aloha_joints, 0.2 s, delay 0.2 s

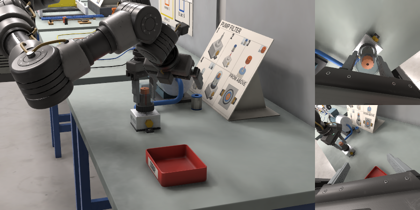R joints 33 78 -12 112 -67 23 -107, 481 -399 233, 41 67 -63, 82 -57 -7, 110. L joints 103 -16 -108 83 -71 15 129, 455 -98 100, 0 0 -100, -87 -50 0, 57. Torso joints 745. Base. Camera 138 -1658 596, 21 93 -31, 97 -23 -1
[1.797, -0.278, -1.881, 1.440, -1.231, 0.263, 2.253, 0.52, 0.568, 1.365, -0.206, 1.952, -1.174, 0.406, -1.871, 1.00, 0.745, 0.000, 0.000, 0.000]

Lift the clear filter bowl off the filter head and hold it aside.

[1.773, -0.273, -1.840, 1.424, -1.279, 0.242, 2.812, 0.43, 0.570, 1.362, -0.208, 1.949, -1.175, 0.404, -1.873, 1.00, 0.746, 0.000, 0.000, 0.000]
